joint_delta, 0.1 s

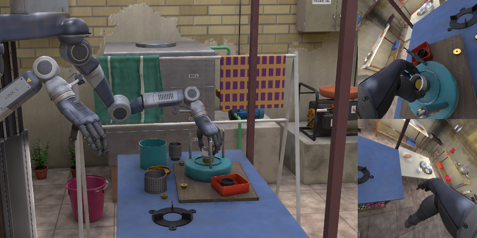R joints 54 57 -66 120 39 -98 40, 463 -204 331, 0 0 -100, 100 0 0, 96, tips 15 -12 123, 21 106 124, 4 106 125, -13 107 122, -28 104 102. L joints 58 38 -23 58 47 -76 -68, 503 488 119, 2 5 -100, -90 43 0, 45, tips 14 -16 124, 21 -74 126, 4 -77 125, -12 -71 122, -28 -71 109. Torso joints 715. Base. Camera 1268 -1162 735, -46 85 -26, 88 48 -1

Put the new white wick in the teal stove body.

R498501500499500500500500 L496497502480502517486485t502465490i499519496m500511497r500504499l500500500 B500500500
